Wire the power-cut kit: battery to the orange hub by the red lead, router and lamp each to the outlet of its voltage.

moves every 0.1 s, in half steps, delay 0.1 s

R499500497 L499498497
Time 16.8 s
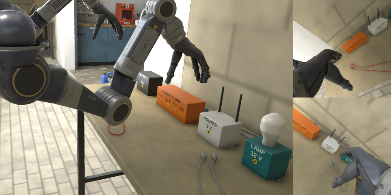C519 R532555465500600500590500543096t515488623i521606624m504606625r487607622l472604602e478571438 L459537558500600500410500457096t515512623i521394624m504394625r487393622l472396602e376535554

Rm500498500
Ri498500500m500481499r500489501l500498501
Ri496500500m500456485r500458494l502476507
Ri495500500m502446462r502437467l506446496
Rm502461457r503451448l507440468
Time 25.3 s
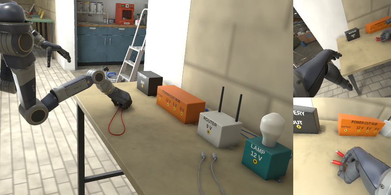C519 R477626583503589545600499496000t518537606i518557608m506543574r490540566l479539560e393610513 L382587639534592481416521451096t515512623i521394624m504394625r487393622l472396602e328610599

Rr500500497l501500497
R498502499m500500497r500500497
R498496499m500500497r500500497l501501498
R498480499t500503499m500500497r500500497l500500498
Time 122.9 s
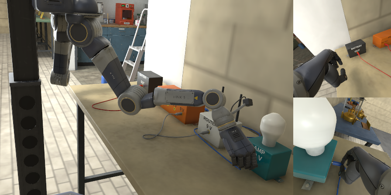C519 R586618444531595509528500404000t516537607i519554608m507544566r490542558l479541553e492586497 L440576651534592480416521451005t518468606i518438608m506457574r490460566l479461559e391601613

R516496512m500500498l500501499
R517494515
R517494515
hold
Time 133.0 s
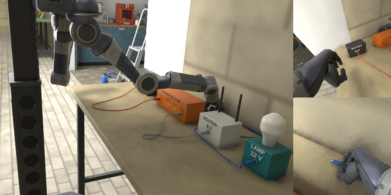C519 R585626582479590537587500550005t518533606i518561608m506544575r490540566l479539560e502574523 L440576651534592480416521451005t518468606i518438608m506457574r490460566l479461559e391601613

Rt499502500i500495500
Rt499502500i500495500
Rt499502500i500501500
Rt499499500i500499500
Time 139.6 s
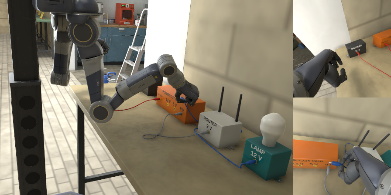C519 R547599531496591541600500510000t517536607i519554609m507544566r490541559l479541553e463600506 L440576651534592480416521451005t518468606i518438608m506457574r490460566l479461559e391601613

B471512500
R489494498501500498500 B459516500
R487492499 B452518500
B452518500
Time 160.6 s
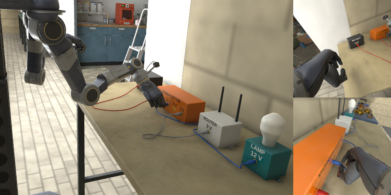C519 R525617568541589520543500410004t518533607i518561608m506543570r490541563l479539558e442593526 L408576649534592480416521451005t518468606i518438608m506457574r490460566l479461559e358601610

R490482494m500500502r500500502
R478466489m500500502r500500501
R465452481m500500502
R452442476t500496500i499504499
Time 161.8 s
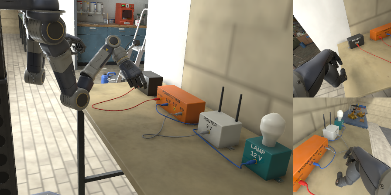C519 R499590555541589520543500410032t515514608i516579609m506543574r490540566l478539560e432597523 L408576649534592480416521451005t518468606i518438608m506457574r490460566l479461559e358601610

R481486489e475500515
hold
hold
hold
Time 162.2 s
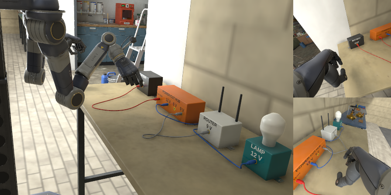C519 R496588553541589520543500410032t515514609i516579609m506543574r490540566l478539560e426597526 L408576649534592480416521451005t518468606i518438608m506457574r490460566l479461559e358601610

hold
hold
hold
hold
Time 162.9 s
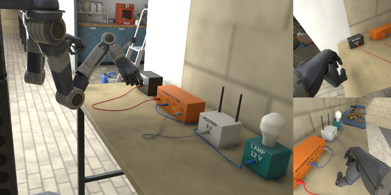C519 R496588554541589520543500410032t515514609i516579609m506543574r490540566l478539560e426597527 L408576649534592480416521451005t518468606i518438608m506457574r490460566l479461559e358601610

done
